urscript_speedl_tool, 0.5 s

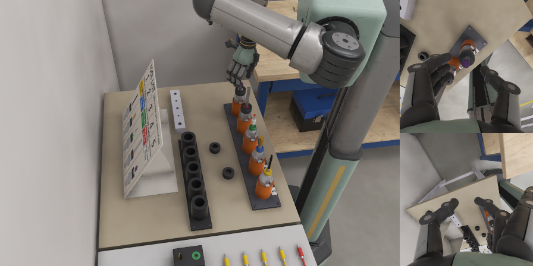R 75 817 1358, 0 100 -1, 99 0 -16, 30, tips 0 -24 145, 23 103 129, 0 23 147, -23 99 133. L 169 901 1093, -5 100 -6, 71 7 70, 58, tips 0 37 145, 23 -35 146, 0 -39 147, -23 -37 146. Base. Camera 1951, 1 74 67, 100 -1 0

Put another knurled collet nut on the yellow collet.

speedl(in_tool([0.000, 0.000, 0.000, 0.00, 0.00, 0.00]), a=5) # right
rq_move(195) # right
set_thumb([0.000, 0.000, 0.000]) # right
set_index([0.000, 0.000, 0.000]) # right
set_middle([0.000, 0.000, 0.000]) # right
set_ring([0.000, 0.000, 0.000]) # right
speedl(in_tool([0.000, -0.010, -0.136, 0.00, 0.01, 0.00]), a=5) # left
rq_move(142) # left
set_thumb([0.000, 0.000, 0.000]) # left
set_index([0.000, 0.000, 0.000]) # left
set_middle([0.000, 0.004, 0.000]) # left
set_ring([0.000, 0.000, 0.000]) # left
set_base([0.000, 0.000, 0.000])
